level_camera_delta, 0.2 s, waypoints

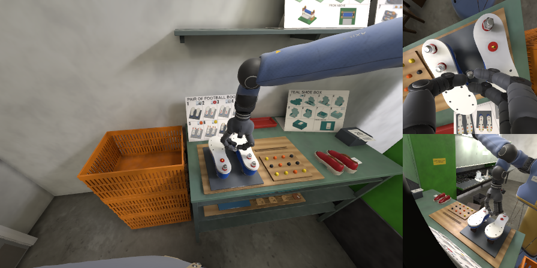R 166 474 467, 0 100 0, -95 0 30, 6, tips 0 -17 159, 15 16 161, -15 7 158. Base. Camera 638, 0 64 77, 100 0 0

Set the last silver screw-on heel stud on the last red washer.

R460500483499500501494t500505498i500494498m500500500 B500500500
